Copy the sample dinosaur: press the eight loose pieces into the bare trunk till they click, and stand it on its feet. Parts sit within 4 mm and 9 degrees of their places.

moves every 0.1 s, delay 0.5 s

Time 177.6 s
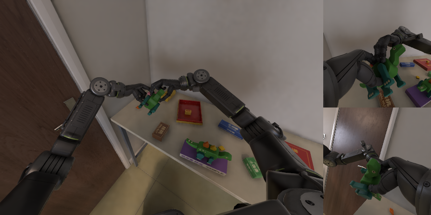C544 R495583352435567465424442529034t513516604i520563605m505563605r492534553l482533548e585587306 L487587353571567477455518413043t512488605i519432605m506432606r492473569l483472567e419596281

Rr500500498l500500498
Lt502478495i499512498m500512497r500501498l501500500
Lt499500500i500501500m500501500r500499500l500501500
Rr499501498l500501499 Lt500501500i500499500m500499500l501500500
Lt500501500i500498500m500498500r500499501l500499500
Lt500501500i500498500m500498500r500500501l500499500
Lt500501500i500497500m500498500r500500499
Lt501508499i500492500m500493499r500499495l501499492
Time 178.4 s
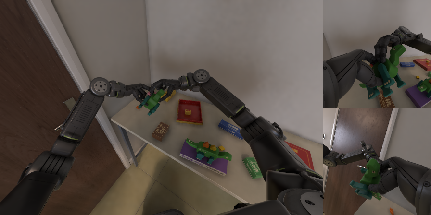C544 R495583352435567465424442529034t513516604i520563605m506563605r492534549l482533544e585587306 L487587353571567477455518413044t513489605i519432605m506432606r492473569l483472566e419596281

Lt501509499i500490500m500491499r500496490l501498488
Lt501506500i500494500m500494500r500495490l500497488
Lt500503500i500499500m500499500r500497494l500498494
L498498499i500503500m500502500l500498496
L495496499r500500499l500499499
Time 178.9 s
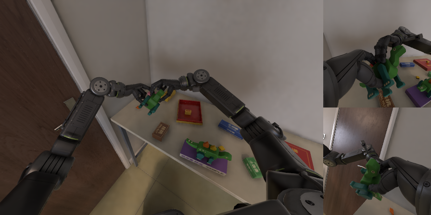C544 R495583352435568465424442529034t513516604i520562605m506563605r491534548l482534543e585587306 L487587353571567477455518413051t512492605i520428606m506428606r492472569l482472566e419596281

L490491501
L484485503t501500500r500499499l500499499
L478479505t501499500e486479506
L473474506e480473506
R499499499502501499500 L466476503502499502500t500499500r500499499l500500499e472471500
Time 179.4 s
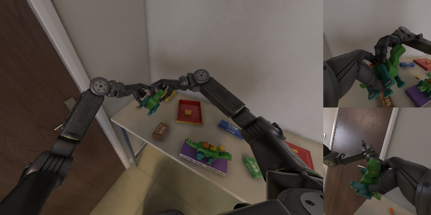C544 R495583352435568465424442529034t513516604i520562605m506563605r491534548l482534543e585587306 L487587353571567477455518413064t512499604i520422606m506422605r492468558l482469552e419596281

R497501501505501497500 L461481496503497504500l500500499e469479492
R495506505511502494500 L454493486506494507500e463490479
R493513510518503489500 L449505475508491511500
R491521516526504485500 L444517466511489514500
R491530521534504480500 L441524459512488516500
